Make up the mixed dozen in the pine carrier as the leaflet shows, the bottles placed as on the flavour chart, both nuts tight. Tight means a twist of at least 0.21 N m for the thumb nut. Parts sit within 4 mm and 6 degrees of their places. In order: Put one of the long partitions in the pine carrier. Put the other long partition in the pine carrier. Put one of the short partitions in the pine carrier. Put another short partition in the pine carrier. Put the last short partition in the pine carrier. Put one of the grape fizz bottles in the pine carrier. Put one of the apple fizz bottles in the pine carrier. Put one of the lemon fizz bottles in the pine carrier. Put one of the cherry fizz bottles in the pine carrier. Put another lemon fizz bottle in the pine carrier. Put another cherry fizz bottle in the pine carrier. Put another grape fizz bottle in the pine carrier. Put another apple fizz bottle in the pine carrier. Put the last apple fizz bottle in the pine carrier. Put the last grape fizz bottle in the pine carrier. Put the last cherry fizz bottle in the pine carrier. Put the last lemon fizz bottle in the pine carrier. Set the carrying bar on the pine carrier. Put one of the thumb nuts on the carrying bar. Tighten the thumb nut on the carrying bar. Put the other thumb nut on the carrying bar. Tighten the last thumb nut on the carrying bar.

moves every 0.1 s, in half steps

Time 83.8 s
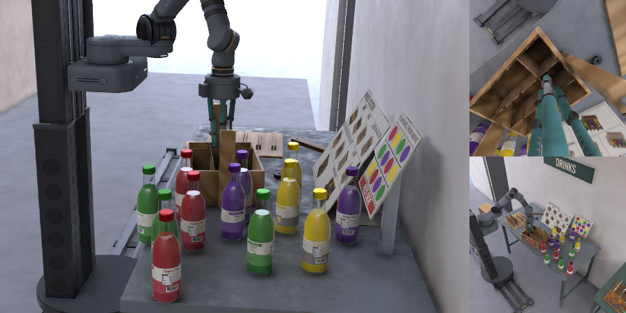C518 R493630701501600499491501600028e471512731

R500396500
R500382500
R501374501
R500372500
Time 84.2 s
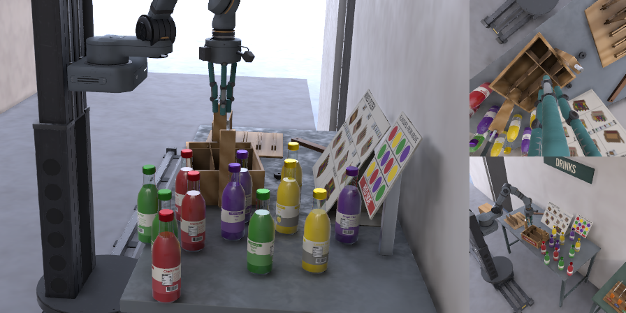C518 R493603701501600498492502600028e463501741

R502394527503494503500
R505434573503484503500
R510474609501470501500
R510500620501456501500
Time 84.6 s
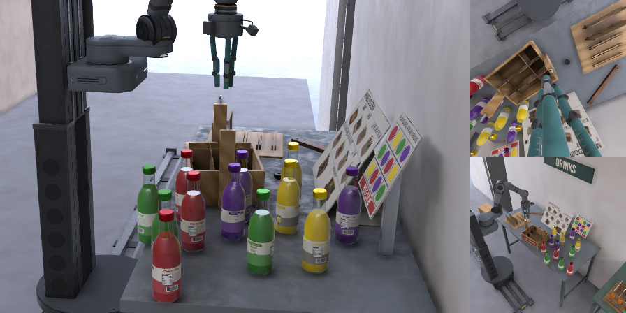C518 R495591718501600499475502597028e456494755

R507516614501448501500
R506524602501446501500
R505526596503446503500
R505528593501448501500
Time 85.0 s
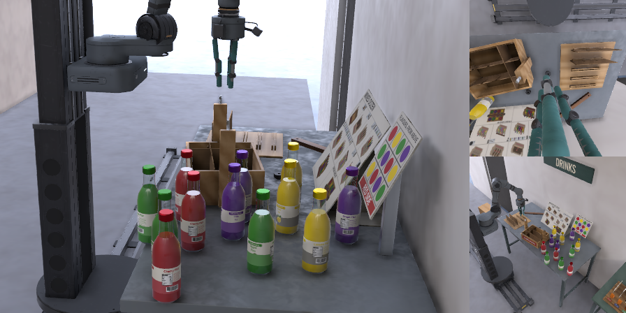C518 R496597741500600499438501578028e454492768

R507532592503448500500
R507532592503448500500
R507536592501446501500
R505540596500448500500
